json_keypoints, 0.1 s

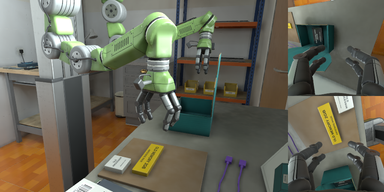R 503 -297 957, 0 0 -100, -95 30 0, 65, tips 18 -42 147, 18 38 146, -18 39 147, -18 -38 146. L 560 209 1047, 1 -37 -93, -2 93 -37, 55, tips 18 36 146, 18 -35 146, -18 -35 146, -18 35 146. Base. Camera 682 -833 1189, -37 89 -27, 92 38 1
{"right": {"points": [503.0, -297.3, 1077.4, 543.9, -309.6, 957.5, 463.1, -284.0, 957.3], "thumb": [18.5, -42.3, 146.6], "index": [18.4, 38.5, 146.4], "middle": [-18.4, 38.7, 146.6], "ring": [-18.4, -38.2, 146.4]}, "left": {"points": [559.0, 253.6, 1158.1, 559.7, 243.4, 1032.8, 560.8, 173.9, 1060.8], "thumb": [18.1, 35.6, 146.4], "index": [18.4, -35.3, 146.2], "middle": [-18.4, -35.4, 146.4], "ring": [-18.4, 35.3, 146.4]}, "base": [0.0, 0.0, 0.000]}

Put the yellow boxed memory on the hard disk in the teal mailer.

{"right": {"points": [501.2, -328.3, 1060.7, 542.9, -333.2, 940.8, 460.0, -322.2, 940.7], "thumb": [18.5, -40.3, 146.6], "index": [18.4, 40.5, 146.4], "middle": [-18.4, 39.7, 146.6], "ring": [-18.4, -40.2, 146.4]}, "left": {"points": [559.1, 253.6, 1158.1, 559.7, 243.5, 1032.7, 560.9, 173.9, 1060.9], "thumb": [18.1, 35.8, 146.4], "index": [18.4, -35.7, 146.3], "middle": [-18.4, -35.8, 146.4], "ring": [-18.4, 35.6, 146.4]}, "base": [0.0, 0.1, 0.000]}
